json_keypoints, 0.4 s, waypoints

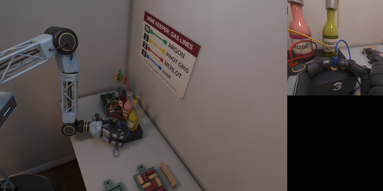R 661 280 89, 99 10 -8, 10 -99 2, 9, tips 0 -18 158, 30 94 176, 0 14 157, -30 94 176. Base. Camera 677 -432 942, 10 76 -64, 99 -3 12
{"arm": {"points": [542.1, 267.8, 99.4, 659.6, 294.2, 89.1, 662.5, 265.9, 89.6], "thumb": [0.0, -17.8, 158.0], "index": [30.3, 94.5, 176.0], "middle": [0.0, 14.0, 157.2], "ring": [-30.3, 94.4, 176.1]}, "base": [0.0, 0.0, 0.000]}

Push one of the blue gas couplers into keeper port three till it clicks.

{"arm": {"points": [547.1, 267.8, 108.7, 664.1, 299.3, 98.3, 668.1, 260.7, 99.1], "thumb": [0.0, -23.6, 158.1], "index": [30.3, 95.5, 175.5], "middle": [0.0, 17.5, 157.2], "ring": [-30.3, 95.3, 175.6]}, "base": [-0.1, 0.0, 0.000]}
